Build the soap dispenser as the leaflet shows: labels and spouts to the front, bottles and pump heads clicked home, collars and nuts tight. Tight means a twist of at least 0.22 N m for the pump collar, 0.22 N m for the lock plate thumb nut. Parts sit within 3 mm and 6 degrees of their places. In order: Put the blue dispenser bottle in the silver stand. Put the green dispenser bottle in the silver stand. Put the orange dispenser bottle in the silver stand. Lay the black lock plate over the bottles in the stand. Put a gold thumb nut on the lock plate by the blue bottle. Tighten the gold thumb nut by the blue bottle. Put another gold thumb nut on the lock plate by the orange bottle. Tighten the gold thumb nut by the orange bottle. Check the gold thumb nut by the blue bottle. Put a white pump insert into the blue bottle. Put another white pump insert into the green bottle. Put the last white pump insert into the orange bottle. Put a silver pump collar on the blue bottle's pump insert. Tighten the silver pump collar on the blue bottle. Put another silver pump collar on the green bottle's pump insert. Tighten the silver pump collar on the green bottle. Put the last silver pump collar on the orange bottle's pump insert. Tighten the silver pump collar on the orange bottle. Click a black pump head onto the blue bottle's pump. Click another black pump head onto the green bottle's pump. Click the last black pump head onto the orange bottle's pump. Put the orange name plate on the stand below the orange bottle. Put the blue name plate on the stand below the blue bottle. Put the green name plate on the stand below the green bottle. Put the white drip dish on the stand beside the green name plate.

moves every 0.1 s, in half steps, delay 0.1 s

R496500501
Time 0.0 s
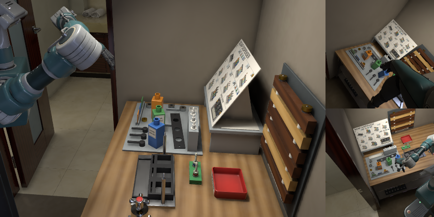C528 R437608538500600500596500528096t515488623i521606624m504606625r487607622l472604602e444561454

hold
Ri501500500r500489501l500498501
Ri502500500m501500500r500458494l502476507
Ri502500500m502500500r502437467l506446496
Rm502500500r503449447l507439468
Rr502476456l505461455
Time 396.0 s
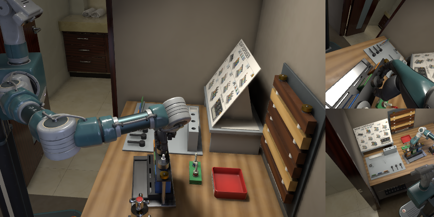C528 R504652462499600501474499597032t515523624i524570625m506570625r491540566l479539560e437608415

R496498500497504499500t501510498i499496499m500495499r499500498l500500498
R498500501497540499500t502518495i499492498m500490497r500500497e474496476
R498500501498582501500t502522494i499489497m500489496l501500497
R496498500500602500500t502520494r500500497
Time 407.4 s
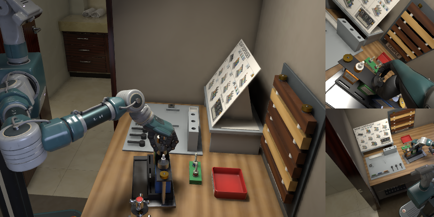C528 R504652462499600501599501515027t511528623i525569625m506571625r490543556l478542551e418607401

R499500503498554501500
R497500503500556500500t510526490i497486496m500489496
R497500503500540500500
R497500503500518500500
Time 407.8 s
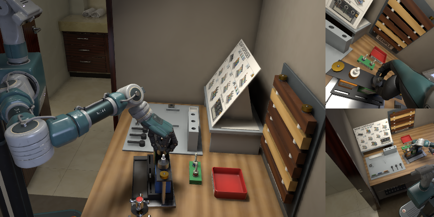C528 R504652462500600501598500479024t510529623i524570625m506568624r490543556l478542551e423606404

R496500501498506501500t514526490
hold
hold
R499502503t513522492i497487497m500490497
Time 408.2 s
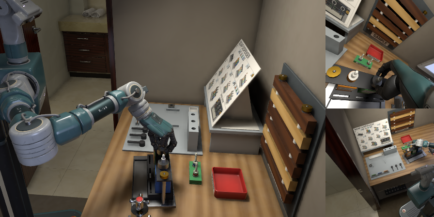C528 R504651462500600500597500475024t511530623i524570625m506567624r490543556l478542551e424606405

Rt506510498i499494499m500496499
Rt499500500i501500500m500501500
Rt499499500i500501500m500502500
Rt500499500i500502500m500502500
Rt501499500i500503500m500503500
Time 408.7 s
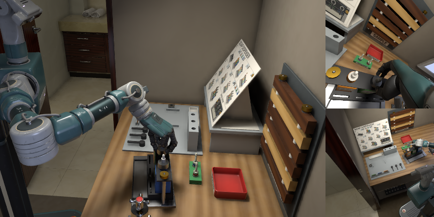C528 R504652462500600500597500474028t509527623i524572625m506569624r490543556l478542551e424606405

Rt501497500i500504500m500504500
Rt504491500i500505500m500505500r500499502l500499501
Rt505490501i499503500m500503501r500498506l501498505
Rt505494501i499500500r500498506l500499504
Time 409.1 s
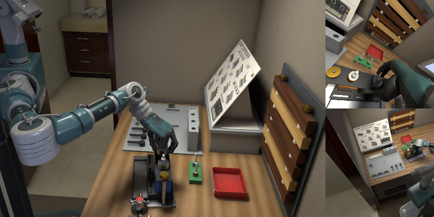C528 R504652462500600500597500474038t512522623i524576625m506574624r490542557l478541552e424606405

Rt502499501i500498500r500499503l500499503
Ri500498500r500499503l500500502
Rr500499503
Rr500501503l501500502
Rr500500502
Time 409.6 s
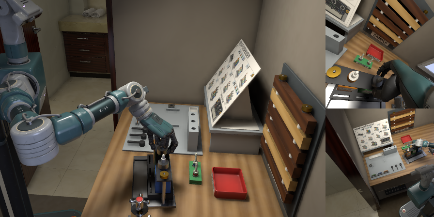C528 R504652462500600500597500475041t515519624i524575625m506575625r490540564l478540557e424606405

Rl500500502
Rt500501500m500499500r500500501l500499502
R496498501500472500500t500505500i500496500m500495500
R496500501500436500500
R497498499502440499500t500505500i500496500m500495500
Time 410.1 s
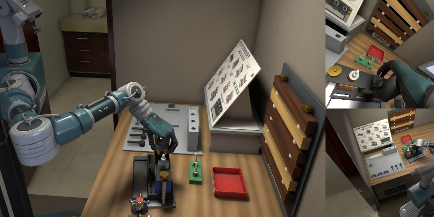C528 R504652462499600500599501489036t515521625i524573625m506572625r490540566l478539560e420607403

R498498501501472497500t500505500i500496500m501495500
Rt500502500i500501500m501499500
Rt501509497i499496499m500496498r500500499l501500499
Rt502521493i499490497m499491496r500500497l501500497
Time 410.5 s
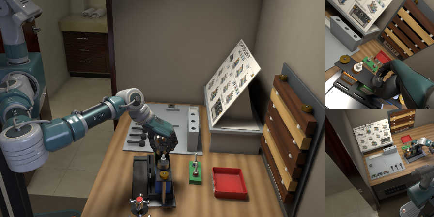C528 R504652462500600500600500509031t515524625i524571625m507569626r490540566l478539560e419608402

Rt504530489i498485496m499486494
R497498503500514500500t504528490r500500497l501500497
R497498503501534502500i498485496m500486494r500500497l501501497e514492508
R499498503500544500500r500500497
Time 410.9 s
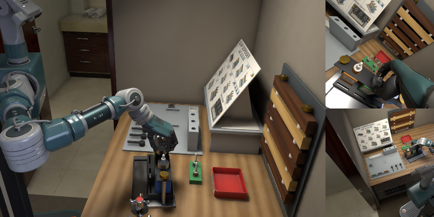C528 R504652462500600500600500501026t513528623i524570625m506568625r490540563l479539556e420607402

R499500503498548501500r500500497l500500498
R496500501498550501500t509527491m500485495r500500497l500500498
R496500501500550500500
R496500501500534500500t514526491r500501498l500501498e521488516
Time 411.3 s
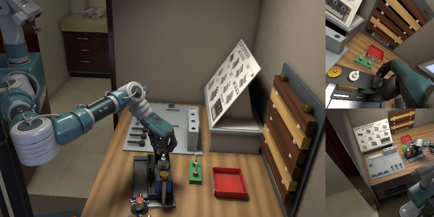C528 R504652462500600500594500467024t507529623i525568625m507568625r490540559l479539553e426606406

Rt515524492i497488497m499486495
Rt516521493i497490497m498487495r500501498l500501499
R496502501501502502500t516519495i498491498m499489496r499501499l500501499
Rt516517495m499490496
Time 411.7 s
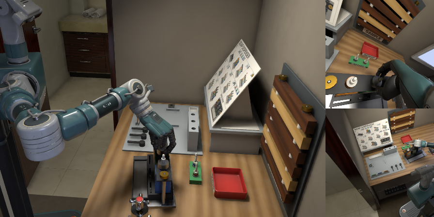C528 R504652462500600500591500457024t508529623i524569625m506567625r491541557l479540552e427604407

Rt514515496i498491498m500492497
Rt505507499i498495499m500497499
Rt497500500i500499500m500503501r501500500
Rt497499500i500500499m500505502
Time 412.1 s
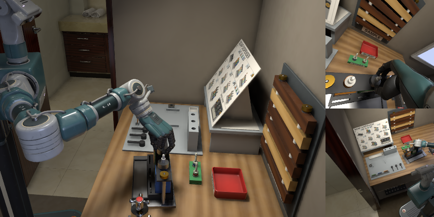C528 R503652461500600500590501456023t513529623i524571625m506563623r490541557l478541551e427604407

Rt498498500i500501500m500505501
Rt500497500i500501500m500504501
Rt501496500i500503500m500504500
Rt504491500i500505500m500507500r499499502l500499501
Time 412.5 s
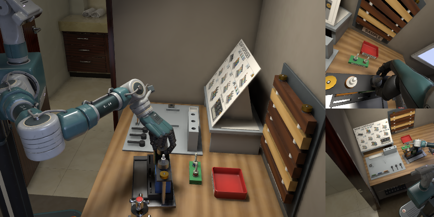C528 R504652462499600500590501456030t508526623i524573625m506569625r491541557l479541551e428604408

Rt505493501m501507500r499499506l500498505
Ri499501500m501503500l500499504
Rt503499501i499498500l500499503
Rm500498500r500500502l500500502
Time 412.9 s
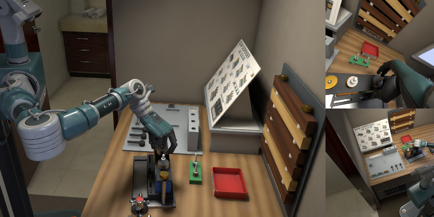C528 R504652462499600500590501457043t513518624i524577625m506576625r490540562l478540555e428604408

Rm500499500r500500502
Rr500500502l501500502
Rr500500502
Rr500500502l501500502
Rt501501500m500499500l500500502
R499498503500472500500t501505500i500496500m500495500
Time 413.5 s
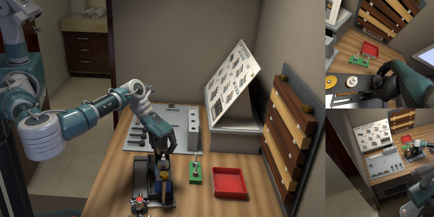C528 R504652462499600500590501457041t514519625i523575625m506575625r490540565l479539558e428604407

R498498501500432500500
R496498500499438498500t500505500i500496500m500495500
R496498500499470498500t500505500i500496500m500495500
Ri500501500
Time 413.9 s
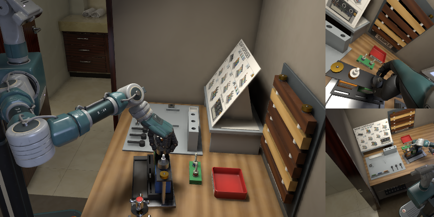C528 R504652462499600500599501488033t515523625i524572625m506570625r490540566l478539559e421606403

Rt500508498i500496499m500497499r500500499
Rt501519495i499491498m500493497r500500497l501500497
Rt502518495
R499500503500514500500t502519494i499491498m499491496r500500497
